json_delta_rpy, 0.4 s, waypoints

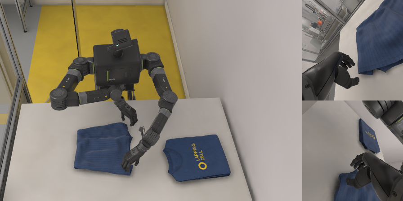R 388 27 872, 9 -12 -99, 45 89 -7, 41, tips 15 19 125, 21 75 125, 4 75 125, -12 75 121, -27 77 109. L 696 1 873, 21 0 -98, -17 98 -4, 40, tips 15 -19 124, 21 -74 125, 4 -75 125, -13 -75 122, -27 -77 109. Base. Camera 1565 -170 2465, -63 17 -76, 18 98 8

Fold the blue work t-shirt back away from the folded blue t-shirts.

{"right": {"position": {"x": 2.2, "y": -6.1, "z": -45.6}, "rotation": {"roll": -3.7, "pitch": -9.2, "yaw": 13.4}, "grip": 0.43, "thumb": {"thumb_x": -0.5, "thumb_y": -0.7, "thumb_z": 0.0}, "index": {"index_x": 0.0, "index_y": -0.1, "index_z": 0.0}, "middle": {"middle_x": 0.0, "middle_y": 0.1, "middle_z": 0.0}, "ring": {"ring_x": 0.0, "ring_y": 0.1, "ring_z": 0.0}, "little": {"little_x": 0.1, "little_y": 0.1, "little_z": 0.0}}, "left": {"position": {"x": 1.4, "y": -3.4, "z": -47.0}, "rotation": {"roll": -1.9, "pitch": 1.7, "yaw": -0.1}, "thumb": {"thumb_x": -0.2, "thumb_y": 0.9, "thumb_z": 0.3}, "index": {"index_x": 0.0, "index_y": -0.1, "index_z": 0.0}, "middle": {"middle_x": 0.4, "middle_y": -0.1, "middle_z": -0.2}, "ring": {"ring_x": -0.1, "ring_y": 0.3, "ring_z": -0.3}}, "base": {"forward": -0.1, "left": -0.2, "turn_left": 0.0}}
